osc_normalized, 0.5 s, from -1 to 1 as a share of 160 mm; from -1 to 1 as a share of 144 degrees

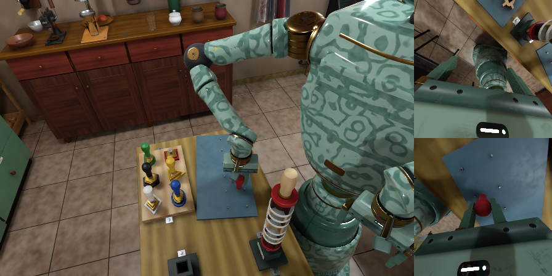R 295 -226 65, 0 0 -100, 71 -70 0, 33. L 282 157 220, 4 0 -100, 0 -100 0, 110. Base. Camera 687 140 810, -42 -58 -70, -78 63 -6

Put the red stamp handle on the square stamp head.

[0.146, -0.412, 0.214, -0.001, 0.001, 0.129, 1.00, 0.000, 0.000, 0.000, 0.000, 0.000, 0.000, -1.00, 0.000, 0.000, 0.000]
